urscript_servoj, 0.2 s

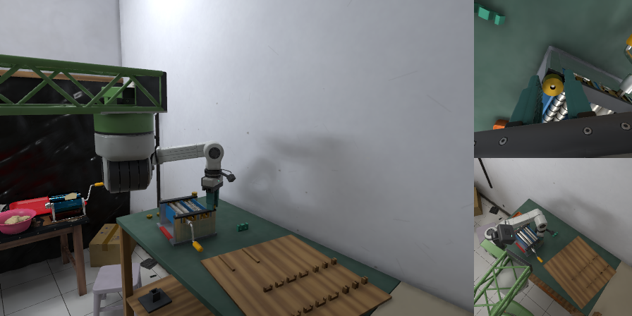R joints -70 81 85 107 -83 -98 -148, 738 116 133, 0 0 -100, -93 -37 0, 31. Torso joints 354. Base. Camera -2 -701 569, 72 67 -21, 69 -73 4
servoj([-1.2203, 1.4075, 1.4776, 1.8696, -1.4437, -1.7074, -2.5831])
rq_move(172)
set_torso([0.354])
set_base([0.000, 0.000, 0.0000])

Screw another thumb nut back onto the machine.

servoj([-1.2195, 1.4073, 1.4776, 1.8672, -1.4432, -1.7072, -2.5800])
rq_move(255)
set_base([0.000, 0.000, 0.0001])
